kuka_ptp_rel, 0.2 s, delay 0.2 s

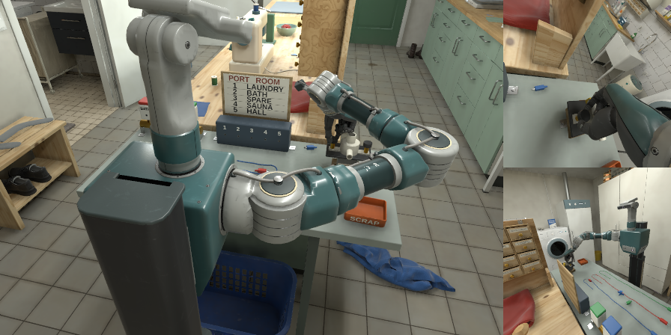R joints 93 56 -86 103 56 -90 82, 593 -268 1007, 0 1 -100, 80 -59 -1, 10, tips 16 29 124, 16 65 124, 6 44 72, -10 40 64, -21 40 57. Torso joints 659. Base. Camera -380 -223 1558, 80 18 -58, 22 -97 0

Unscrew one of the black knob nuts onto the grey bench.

PTP_REL {A1 -1.90, A2 2.64, A3 2.32, A4 -3.67, A5 12.40, A6 9.77, A7 -27.01}
GRIP(0.0)
SET_middle({middle_x 0.0, middle_y -0.1, middle_z -1.0})
SET_ring({ring_x 0.1, ring_y 0.0, ring_z -1.4})
SET_little({little_x 0.5, little_y 0.9, little_z -1.5})
